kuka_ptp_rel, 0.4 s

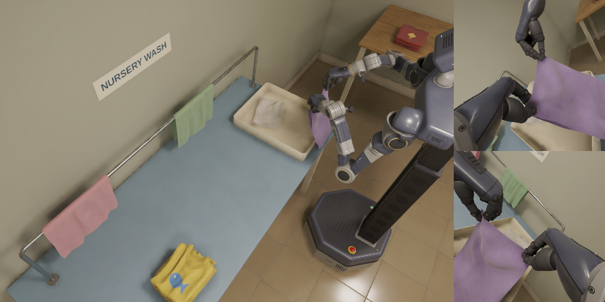R joints 49 69 -77 125 42 -78 47, 457 -89 1103, 21 9 -97, 90 37 23, 0, tips 15 43 125, 24 48 125, 7 53 127, -10 43 56, -22 41 51. L joints 19 23 -26 121 -142 89 155, 453 64 1075, 28 -16 -95, -59 75 -30, 0, tips 16 -37 125, 27 -53 126, 7 -51 126, -10 -43 56, -22 -42 51. Torso joints 655. Base. Camera 174 1280 2218, 33 -52 -79, -82 -57 3

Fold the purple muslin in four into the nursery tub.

R: PTP_REL {A1 -1.76, A2 -0.89, A3 -2.64, A4 -7.19, A5 -2.34, A6 4.69, A7 -1.74}
L: PTP_REL {A1 -1.01, A2 1.37, A3 -0.31, A4 -6.93, A5 -1.59, A6 -4.35, A7 -1.65}
